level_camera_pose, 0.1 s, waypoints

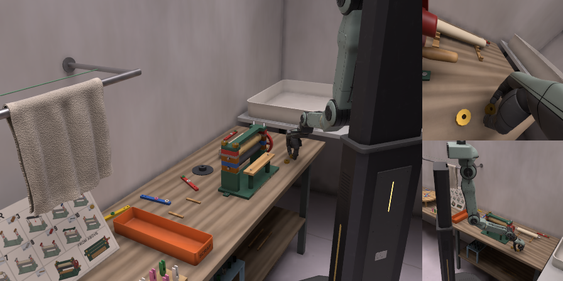R 383 847 1799, 0 100 0, -22 0 98, 16, tips 19 32 148, 21 81 150, 8 54 76, -14 51 68. Base. Camera 866, -1 39 92, 100 3 0
R596712700500600500478500598016t500500500i500500500m500500500r500500500 B500500500

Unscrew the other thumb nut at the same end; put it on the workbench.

R596712700500600500478500597025t500495500i498506500m500500507r500499506
